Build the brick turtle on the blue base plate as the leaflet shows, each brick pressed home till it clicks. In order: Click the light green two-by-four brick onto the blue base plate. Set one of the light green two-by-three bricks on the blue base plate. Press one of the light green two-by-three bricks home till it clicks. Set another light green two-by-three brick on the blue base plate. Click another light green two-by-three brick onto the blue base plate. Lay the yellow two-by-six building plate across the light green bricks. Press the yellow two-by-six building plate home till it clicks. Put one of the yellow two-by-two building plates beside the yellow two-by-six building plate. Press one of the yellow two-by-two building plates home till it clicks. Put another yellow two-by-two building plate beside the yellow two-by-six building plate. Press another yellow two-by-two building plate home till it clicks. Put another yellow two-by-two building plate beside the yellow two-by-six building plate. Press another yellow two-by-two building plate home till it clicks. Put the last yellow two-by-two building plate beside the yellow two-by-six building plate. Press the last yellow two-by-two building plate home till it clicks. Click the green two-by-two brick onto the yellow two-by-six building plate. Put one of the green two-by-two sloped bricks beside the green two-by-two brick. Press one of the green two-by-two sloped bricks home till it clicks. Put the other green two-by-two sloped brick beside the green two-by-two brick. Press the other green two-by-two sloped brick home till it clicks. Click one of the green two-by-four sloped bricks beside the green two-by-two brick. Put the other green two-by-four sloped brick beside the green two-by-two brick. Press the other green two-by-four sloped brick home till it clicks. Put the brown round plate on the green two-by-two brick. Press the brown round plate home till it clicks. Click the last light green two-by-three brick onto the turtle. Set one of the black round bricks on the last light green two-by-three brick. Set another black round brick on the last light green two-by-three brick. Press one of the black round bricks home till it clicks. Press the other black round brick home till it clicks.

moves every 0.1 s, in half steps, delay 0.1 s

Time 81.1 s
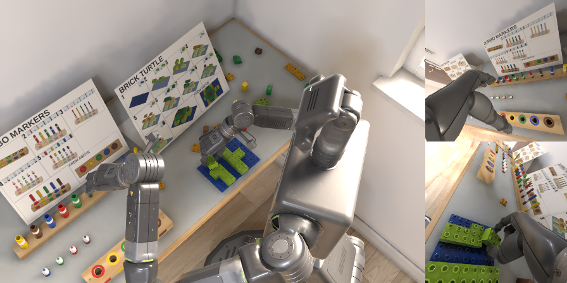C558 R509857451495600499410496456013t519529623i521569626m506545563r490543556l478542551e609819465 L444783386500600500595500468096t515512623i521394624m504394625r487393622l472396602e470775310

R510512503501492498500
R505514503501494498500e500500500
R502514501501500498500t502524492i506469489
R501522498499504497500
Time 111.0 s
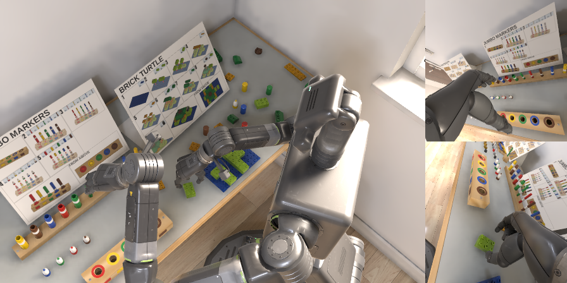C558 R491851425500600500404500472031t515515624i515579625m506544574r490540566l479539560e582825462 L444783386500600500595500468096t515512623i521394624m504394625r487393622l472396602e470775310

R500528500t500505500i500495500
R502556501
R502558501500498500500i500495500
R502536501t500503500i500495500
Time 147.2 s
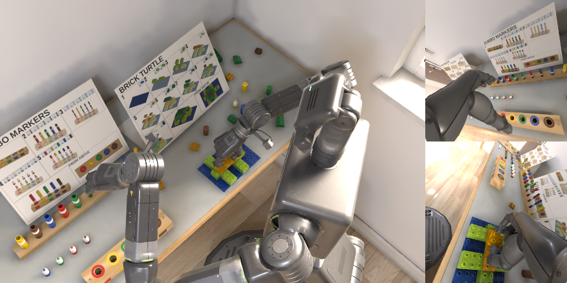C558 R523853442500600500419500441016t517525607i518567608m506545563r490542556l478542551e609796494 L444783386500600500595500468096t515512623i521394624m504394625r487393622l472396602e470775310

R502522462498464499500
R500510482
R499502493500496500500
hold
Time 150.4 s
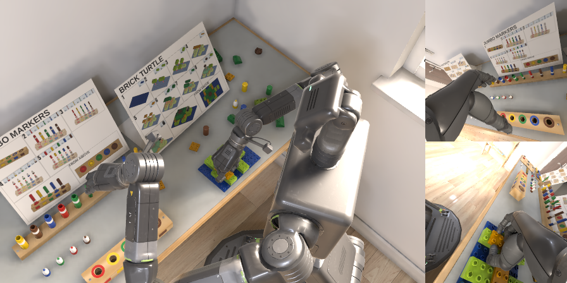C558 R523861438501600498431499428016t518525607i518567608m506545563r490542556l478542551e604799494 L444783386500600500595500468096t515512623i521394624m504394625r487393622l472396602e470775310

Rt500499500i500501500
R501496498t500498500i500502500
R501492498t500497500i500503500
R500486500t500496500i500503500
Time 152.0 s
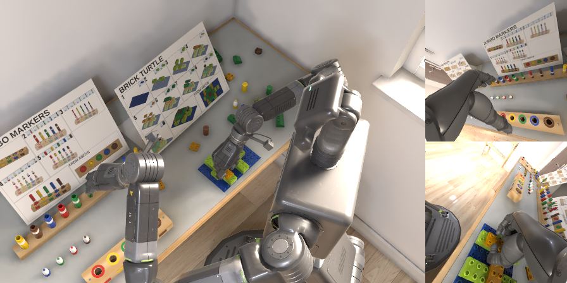C558 R523856438501600498431499428007t518531607i518562608m506544574r490540566l479539560e604797496 L444783386500600500595500468096t515512623i521394624m504394625r487393622l472396602e470775310

R498502499t500503500
R499504497t499495499i500497499
Rt500498498i500494498m500500498r500500498l500500498
R500506500t500501500i500499500m500500501r500500501l500501500
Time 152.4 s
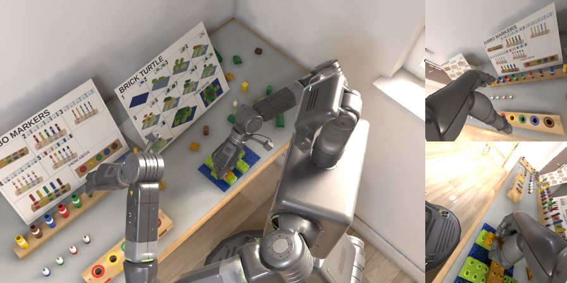C558 R523857438501600498431499428004t517532606i519559608m506544574r490540566l479539560e604797495 L444783386500600500595500468096t515512623i521394624m504394625r487393622l472396602e470775310

R500512500m500500501r500500501l500500501
R500522500t500504501r500500501l500500501
R503530499t500501499i500499500m499500500e506516485
R502534501t500502499i500497499m500500497r500500497l500500497e506516485
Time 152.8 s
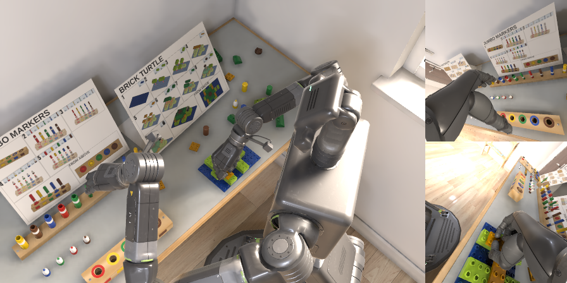C558 R523859438500600497431498428000t518535605i519556606m506543574r490540566l479539560e604798495 L444782386500600500595500468096t515512623i521394624m504394625r487393622l472396602e470775310

R504532500t500504498i500496499l501500497
R505530503504500497500t500504500m500500497r500500497
Rm500500497r500500497l501501497
R509526505i500498503m500500497r500500497
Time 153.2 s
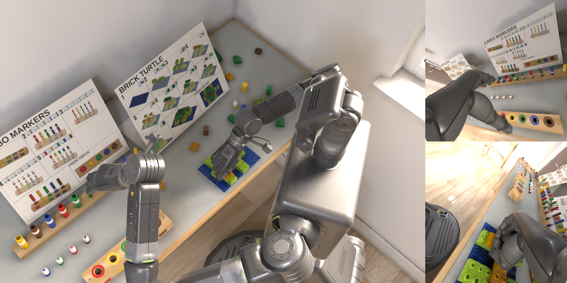C558 R522860437500600497430498428000t519539601i520552601m506543571r490540563l479539557e604799493 L444783386500600500595500468096t515512623i521394624m504394625r487393622l472396602e470775310

R511522506i500499503l500500498
R511506506t499498504i499502504m500499500r499500500l501500500
R511486506t499493504i498508505m500500502r500500502l500500502
R507468504t499491505i498512506l500500503
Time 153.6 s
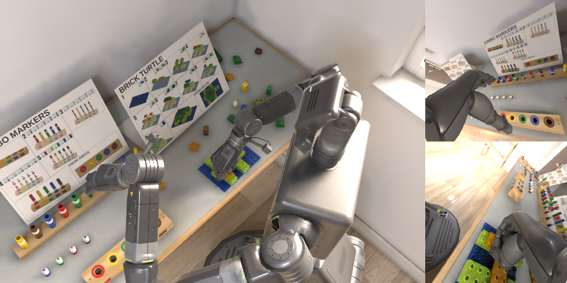C558 R523860438501600498430499428000t518539603i520553603m506543569r490540561l479540555e605799494 L444783386500600500595500468096t515512623i521394624m504394625r487393622l472396602e470775310

R502456501t499491504i498511504m500500502r500500502l500500503
R501468498t500494501m500500502r500500502
R499486497t500497500m500500504r500500502l500500502
Rr500500502
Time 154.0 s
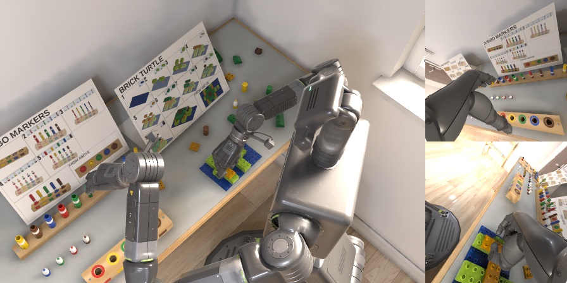C558 R523854438501600499430500428010t518529607i517565608m506543572r490540564l479540558e604796496 L444782386500600500595500468096t515512623i521394624m504394625r487393622l472396602e470775310

Rr500500502l500499501
hold
R490492497500502500500t499495500i499505500
R472480497500504500500t499490500i499510499
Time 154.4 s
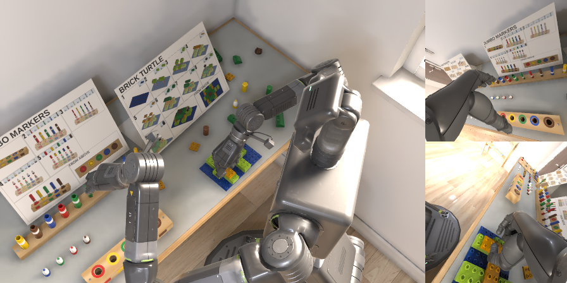C558 R523853438501600498430500429012t517528607i517566608m506543574r490540566l479539559e604797496 L444782386500600500595500468096t515512623i521394624m504394625r487393622l472396602e470775310

R443474492500508500500t499490501
R416478487500514500500t499493500
R393488484500518500500
R381496481502520501500i500501500
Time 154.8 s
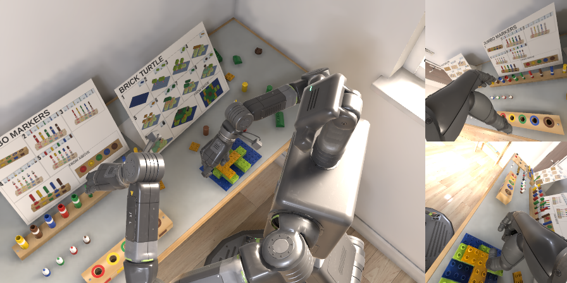C558 R507849436501600498424499435026t516518607i516575607m506543575r490540566l479539559e592807490 L444783386500600500595500468096t515512623i521394624m504394625r487393622l472396602e470775310

R374502480502520501500
R373508479502520501500
R378514482502518501500
R386518484502518501500
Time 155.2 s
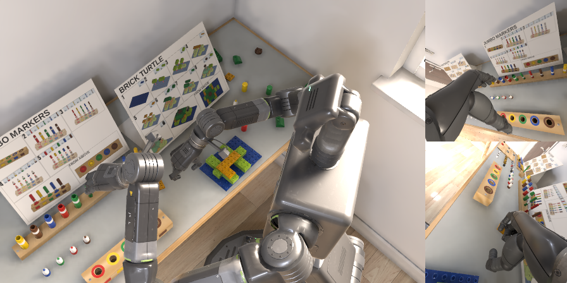C558 R482851432501600499416500445027t516518607i516576607m506543575r490540566l479539559e570815479 L444783386500600500595500468096t515512623i521394624m504394625r487393622l472396602e470775310

R404520485502516501500
R422522488501514503500
R454520493503508504500
R481510497501504503500
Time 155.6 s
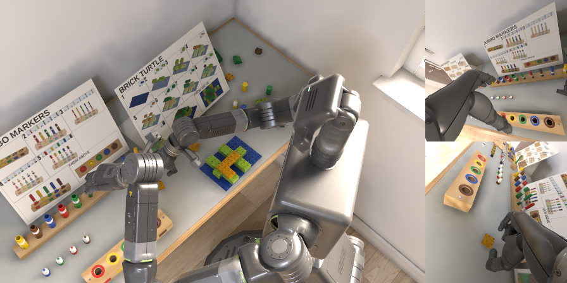C558 R465856430501600500412501453027t516518607i516576607m506543575r490540566l479539559e557817471 L444783386500600500595500468096t515512623i521394624m504394625r487393622l472396602e470775310

hold
hold
hold
hold
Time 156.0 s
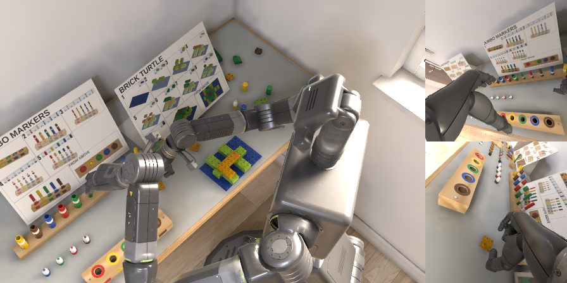C558 R465856429500600500411500454027t516518607i516576607m506543575r490540566l479539559e557817470 L444783386500600500595500468096t515512623i521394624m504394625r487393622l472396602e470775310

hold
R504498502
hold
R504498502
hold
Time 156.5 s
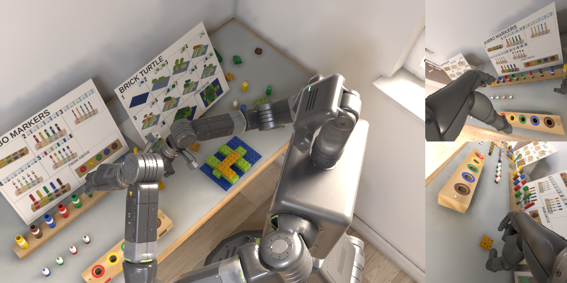C558 R465856430500600500411500454027t516518607i516576607m506543575r490540566l479539559e557817471 L444783386500600500595500468096t515512623i521394624m504394625r487393622l472396602e470775310

hold
hold
R502530501500502500500
R501560498
R504562497
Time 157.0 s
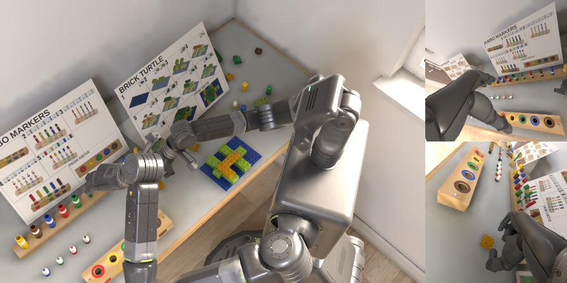C558 R465862430500600500411500455027t516518607i516576607m506543575r490540566l479539559e558818469 L444783386500600500595500468096t515512623i521394624m504394625r487393622l472396602e470775310

R502540501
R502518501
hold
R503500499
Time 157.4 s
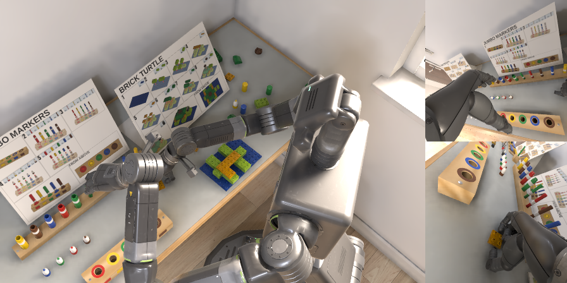C558 R465867430500600500411500455027t516517607i516576607m506543575r490540566l479539559e559819468 L444783386500600500595500468096t515512623i521394624m504394625r487393622l472396602e470775310

hold
Ri500500501
Rt501505500i500496501
hold
Ri501495500
Ri501495500
Rt500501500i500495500
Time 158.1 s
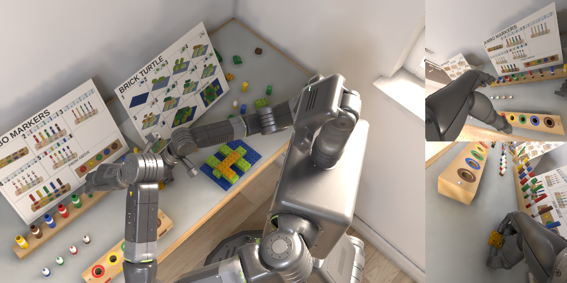C558 R465867430500600500411500455020t517522607i517571607m506543575r490540566l479539559e559819468 L444783386500600500595500468096t515512623i521394624m504394625r487393622l472396602e470775310

Rt500499500i500495500
Rt499496500i500496501
Ri500498501
Rt500505499i500497499m500500499r500500499
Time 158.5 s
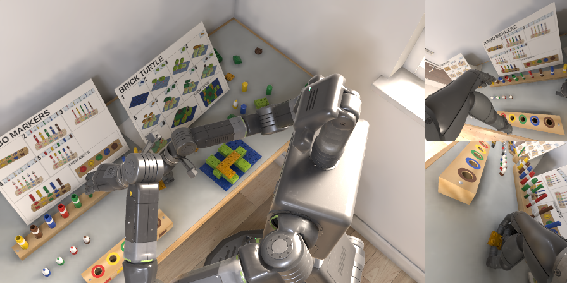C558 R465867430500600500411500455019t516520606i517566607m506543575r490540566l479539559e559819468 L444783386500600500595500468096t515512623i521394624m504394625r487393622l472396602e470775310

Rt501511498i501494497m500500497r500500497l501500498
Rt502515496i502491495
Ri502490496m500500497r500500497l501500497
Ri502488495m500500497r500500497l501500497
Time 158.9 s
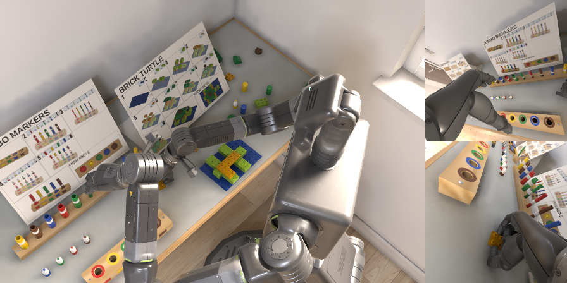C558 R465867430500600500411500455016t516524606i518566607m506543572r490540564l479539558e559819468 L444783386500600500595500468096t515512623i521394624m504394625r487393622l472396602e470775310

Rm500500497r500500497
Ri502488495m500500497r500500497l500500498
Rm500500497r500500497l500500498
hold
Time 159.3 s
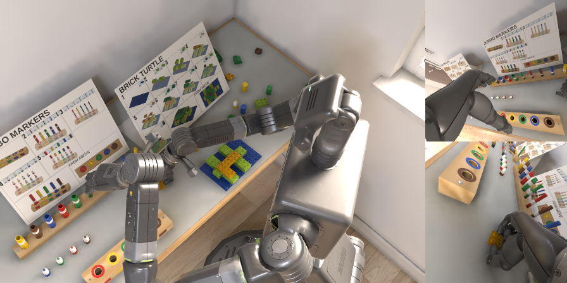C558 R465867430500600500411500455015t517524607i518566608m507543568r491540560l479539555e559819468 L444783386500600500595500468096t515512623i521394624m504394625r487393622l472396602e470775310

R501498498t500511496m500500497r500501498l500501498
R501484498
R504466500
R524446511502494501500t500511495m500501498r499501499l500501499
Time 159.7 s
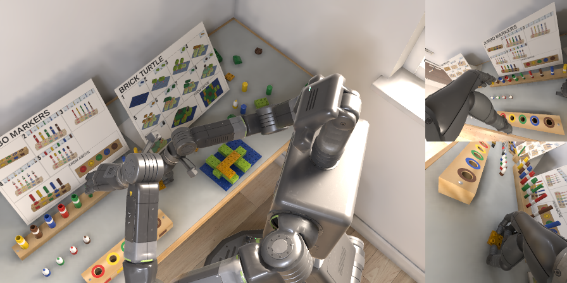C558 R465866430500600500411500455015t517525607i518566608m507544565r491540558l479540552e559819469 L444783386500600500595500468096t515512623i521394624m504394625r487393622l472396602e470775310

R549440522500488500500
R582444537500482500500
R607458546500478500500i502487494m500501499r500501499l500501499
R624474553500474500500e604464574
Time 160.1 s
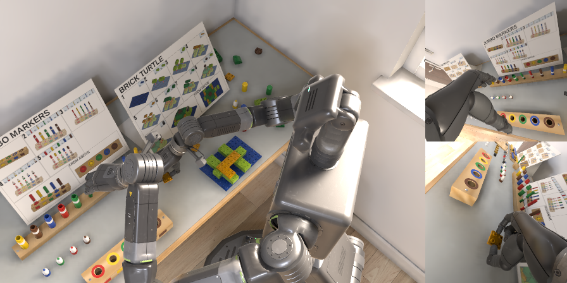C558 R476855435500600501415500447016t517525607i518567608m507545563r490541557l478541552e570815480 L444783386500600500595500468096t515512623i521394624m504394625r487393622l472396602e470775310

R626486554500474500500
R620500551498476499500r500502499
R611508546499478497500
R593516538501480498500
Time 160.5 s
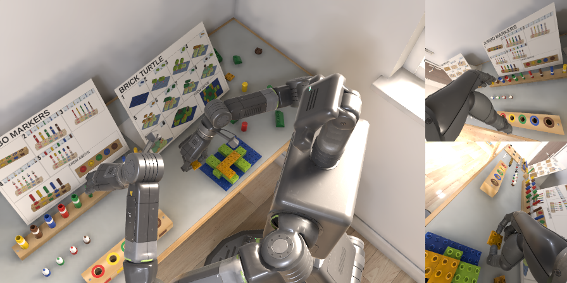C558 R501853445499600500426500433016t517525607i518566608m507545563r490543556l478542551e591804494 L444783386500600500595500468096t515512623i521394624m504394625r487393622l472396602e470775310

R566516529500484500500
R537512515
hold
R501500498501500498500
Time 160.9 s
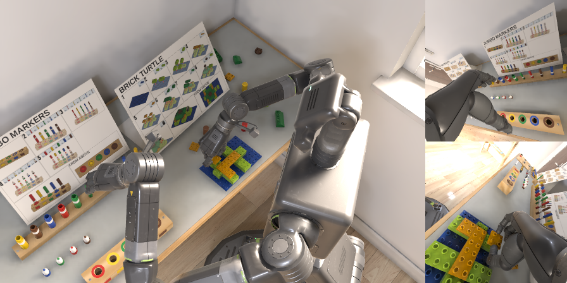C558 R513856451499600500432500427016t517525607i518566608m507545563r490543556l478542551e598797498 L444783386500600500595500468096t515512623i521394624m504394625r487393622l472396602e470775310

hold
hold
R500508500497504494500
R501516498495506488500
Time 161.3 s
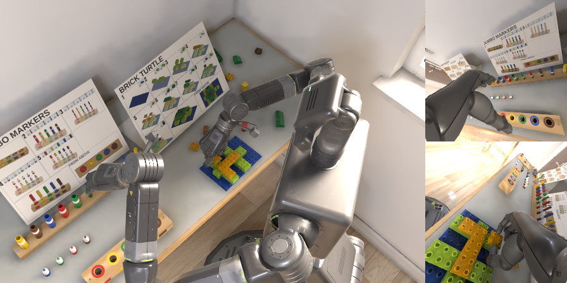C558 R512856450500600501432501427016t517525607i518566608m507545563r490543556l478542551e598797497 L444783386500600500595500468096t515512623i521394624m504394625r487393622l472396602e470775310

R501516498
R502510496499502497500
R501506498
R502506496
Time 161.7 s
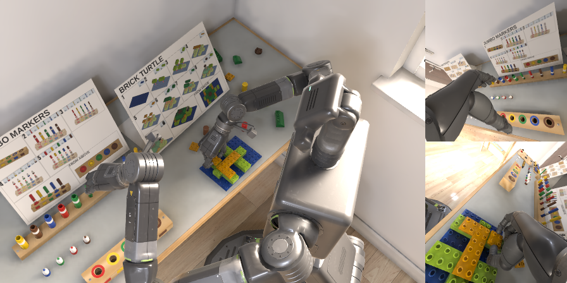C558 R513859450505600498430502429016t517525607i518566608m507545563r490543556l478542551e597799496 L444783386500600500595500468096t515512623i521394624m504394625r487393622l472396602e470775310

R500504496500498500500
R500502496500496500500
R501500498500500500500
R504500502500506500500
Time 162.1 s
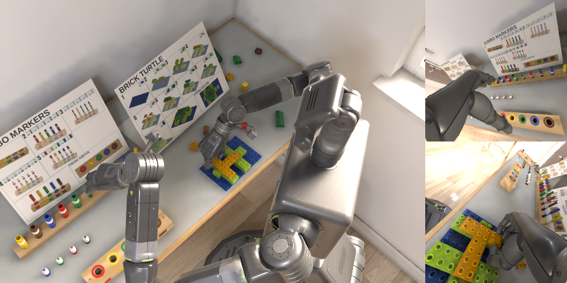C558 R513860450505600498431502428016t517525607i518566608m507545563r490543556l478542551e596799496 L444783386500600500595500468096t515512623i521394624m504394625r487393622l472396602e470775310

R505500503500502500500
R505500503500494500500
R502500501500496500500
R499502497501502498500
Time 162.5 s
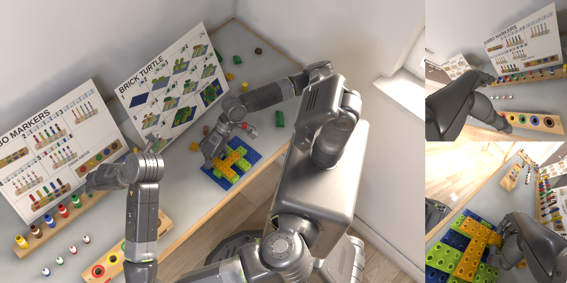C558 R513860450505600498431502428016t518525607i518567608m507545563r490543556l478542551e597798497 L444783386500600500595500468096t515512623i521394624m504394625r487393622l472396602e470775310

R497508496
R497514496500502500500
R498516499
R500510500
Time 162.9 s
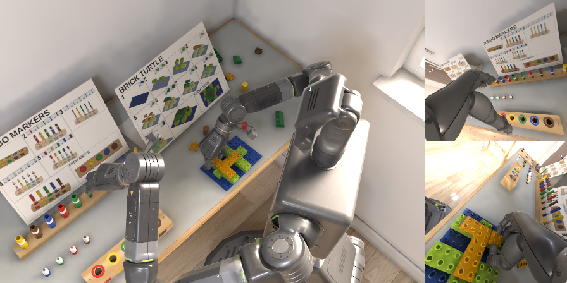C558 R513861450505600498430502429016t517525607i519566608m507545563r490543556l478542551e597799496 L444782386500600500595500468096t515512623i521394624m504394625r487393622l472396602e470775310

R500502500t499510496i501489496
R500496500
hold
hold
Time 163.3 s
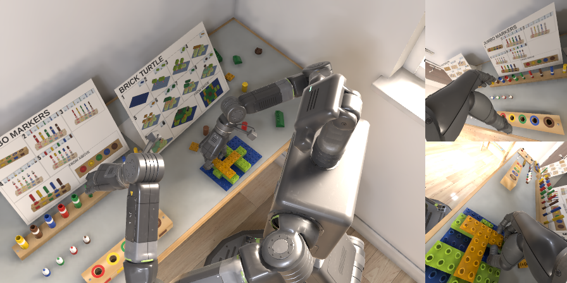C558 R513861450506600498430503429015t517525607i518566607m507545563r490543556l478542551e597799496 L444783386500600500595500468096t515512623i521394624m504394625r487393622l472396602e470775310

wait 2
R499498497
Rt500505498i501494498
R499496497t501500500i500499500
R501496498t500499500i500501500
Rt500498500i500501500
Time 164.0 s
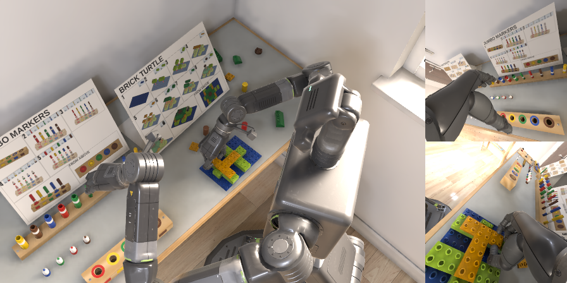C558 R513861450505600498430503429016t517525607i518567608m507545563r490543556l478542551e597799496 L444783386500600500595500468096t515512623i521394624m504394625r487393622l472396602e470775310

R501494498t499497500i500502499
R500488500t500497500i500502499
R500480500t499496499i499506499m500499504r500498504l500499503
R500476500t500498499i499505500m500498507
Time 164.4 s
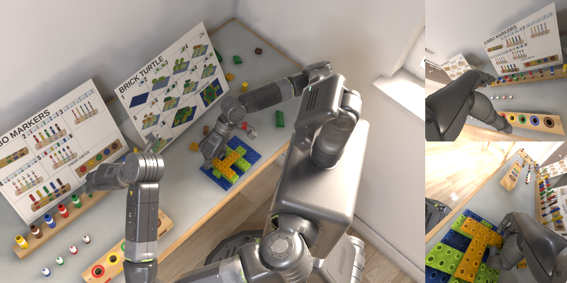C558 R513860450505600498430502429020t516522607i518569607m507545563r490543556l478542551e597799496 L444783386500600500595500468096t515512623i521394624m504394625r487393622l472396602e470775310

R501478498m500498507r500498507l501498506
Rm500500507r500500504
Rm500500505r500500504l500500503
Rl500500502
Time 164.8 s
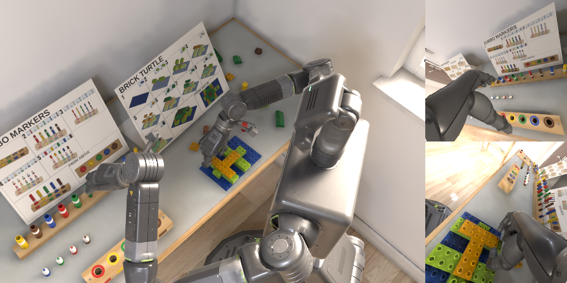C558 R513856450505600498430502429023t516520606i517574607m507543572r490541563l479539557e597797498 L444783386500600500595500468096t515512623i521394624m504394625r487393622l472396602e470775310

Rr500500502l500500502
Rr500500502
hold
Rr500499501
R499498497
hold
